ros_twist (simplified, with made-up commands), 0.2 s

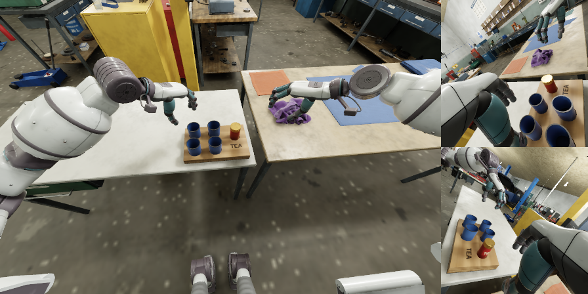R 610 -299 1026, 20 27 -94, 54 77 34, 72, tips 22 12 153, 30 104 154, 6 104 154. L 630 100 1024, 10 -9 -99, -70 70 -14, 76, tips 21 -10 153, 30 -106 154, 6 -106 154. Base. Camera 178 -6 1445, 55 -5 -84, -9 -100 0

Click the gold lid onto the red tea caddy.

right_twist: {linear: {x: 0.000, y: 0.000, z: 0.000}, angular: {x: 0.00, y: 0.00, z: 0.00}}
right_gripper: {position: 0.073}
right_thumb: {thumb_x: 0.000, thumb_y: 0.000, thumb_z: 0.000}
right_index: {index_x: 0.000, index_y: 0.000, index_z: 0.000}
right_middle: {middle_x: 0.000, middle_y: 0.000, middle_z: 0.000}
left_twist: {linear: {x: -0.028, y: 0.192, z: 0.000}, angular: {x: -0.03, y: -0.03, z: 0.02}}
left_gripper: {position: 0.075}
left_thumb: {thumb_x: 0.000, thumb_y: 0.000, thumb_z: 0.000}
left_index: {index_x: 0.000, index_y: 0.000, index_z: 0.000}
left_middle: {middle_x: 0.000, middle_y: 0.000, middle_z: 0.000}
cmd_vel: {linear: {x: 0.000, y: 0.000}, angular: {z: 0.00}}
